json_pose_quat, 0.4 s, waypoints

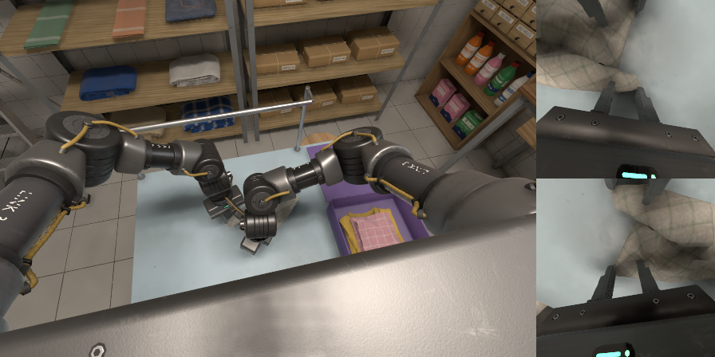R 339 -18 31, 11 9 -99, 78 -63 4, 38. L 430 44 32, -12 -7 -99, -30 95 -3, 37. Base. Head -12 60. Camera 115 -14 796, 49 -10 -87, -21 -98 0
{"right": {"position": [0.339, -0.018, 0.031], "rotation": [0.014, -0.900, -0.430, -0.070], "gripper": 0.038}, "left": {"position": [0.430, 0.044, 0.032], "rotation": [0.064, 0.148, -0.987, 0.027], "gripper": 0.037}, "base": [0.000, 0.000, 0.000], "head": [-0.209, 1.047]}

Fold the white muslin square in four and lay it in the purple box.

{"right": {"position": [0.339, -0.018, 0.011]}, "left": {"position": [0.429, 0.043, 0.012]}, "head": [-0.212, 1.046]}
